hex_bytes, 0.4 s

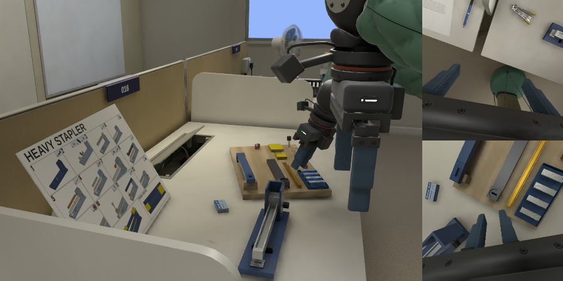R 238 391 1040, -32 92 21, 74 10 67, 23. L 165 190 455, 0 100 0, 16 0 99, 110. Camera 500, 0 30 95, 100 0 0

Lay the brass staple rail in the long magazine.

B0EB388AF617567CFBC9D8038067FF800800802000
